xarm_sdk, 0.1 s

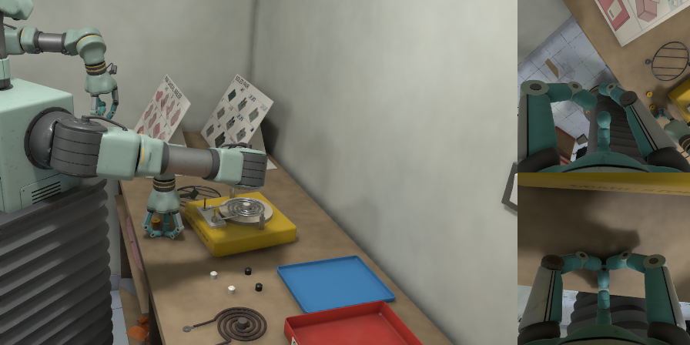R 385 -138 0, 0 0 -100, -87 -50 0, 10, tips 0 -13 132, 12 6 132, -12 7 132. L 536 217 239, 26 0 -97, 68 -71 18, 10, tips 0 -1 147, 16 -9 108, -17 -9 108. Base. Camera -585 -945 756, 81 44 -40, 50 -86 8
right.set_servo_cartesian([384.6, -137.6, 0.3, -179.8, -0.2, -60.0])
right.set_gripper_position(62)
right.move_thumb(0.0, -12.7, 131.5)
right.move_index(11.8, 6.2, 131.6)
right.move_middle(-11.9, 6.6, 131.8)
left.set_servo_cartesian([536.0, 216.6, 238.5, 169.3, -10.3, 46.1])
left.set_gripper_position(58)
left.move_thumb(0.0, -0.5, 146.7)
left.move_index(16.3, -9.5, 108.5)
left.move_middle(-16.8, -9.4, 107.9)
base.move(0.0, 0.0, 0.0)

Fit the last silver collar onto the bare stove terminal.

right.set_servo_cartesian([391.1, -142.2, 21.7, -179.8, -0.2, -60.0])
right.set_gripper_position(0)
right.move_thumb(0.0, -7.7, 128.7)
right.move_index(4.6, 2.3, 126.6)
right.move_middle(-3.8, 2.2, 126.2)
left.set_servo_cartesian([535.9, 216.5, 238.6, 169.3, -10.3, 46.1])
left.move_thumb(0.0, -0.6, 146.5)
left.move_index(16.2, -9.5, 108.8)
left.move_middle(-16.9, -9.4, 107.8)
